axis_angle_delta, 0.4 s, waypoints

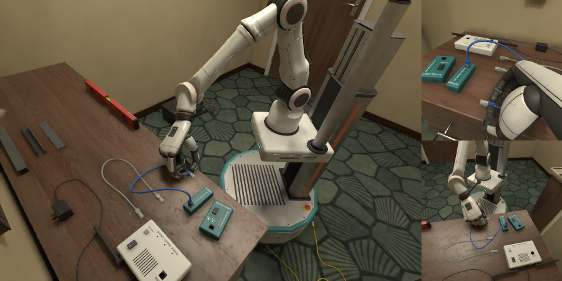R 501 341 778, -35 35 -87, 71 71 1, 0, tips 25 50 154, 26 81 157, 8 62 105, -14 57 93, -30 55 84. Camera 480 824 1402, -7 -73 -68, -100 3 7

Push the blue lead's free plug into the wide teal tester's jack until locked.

position: -0.1 0.0 -0.1; gripper: 0.1; thumb: 0.0 0.3 -0.2; index: 0.0 -0.4 -0.1; middle: 0.0 0.0 -0.7; ring: 0.0 0.0 -0.7; little: 0.1 0.2 -0.6
